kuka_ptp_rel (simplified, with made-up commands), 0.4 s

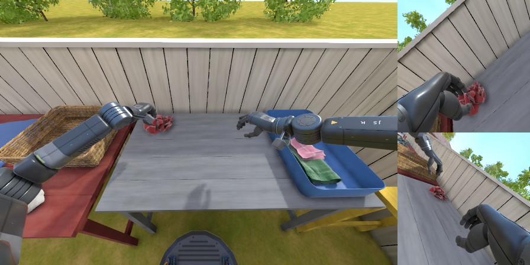R joints 128 58 -147 116 -9 -6 109, 500 -186 983, 33 27 -91, 69 59 42, 27, tips 15 26 124, 21 68 125, 4 67 125, -12 68 121, -28 70 110. L joints 59 51 -55 103 37 -55 42, 598 235 961, 33 -6 -94, -93 17 -34, 27, tips 15 -26 124, 21 -68 126, 4 -68 126, -12 -68 121, -28 -70 109. Torso joints 290. Base. Head 0 43. Camera 96 8 1383, 70 0 -71, 0 -100 1

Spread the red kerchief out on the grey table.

R: PTP_REL {A1 0.19, A2 -0.92, A3 -0.13, A4 0.24, A5 0.39, A6 -0.73, A7 0.22}
R: GRIP(26.3)
L: PTP_REL {A1 -0.26, A2 0.53, A3 0.14, A4 -0.23, A5 0.50, A6 0.78, A7 -0.30}
L: GRIP(26.9)
SET_base({forward 0.0, left -2.4, turn_left -0.07})
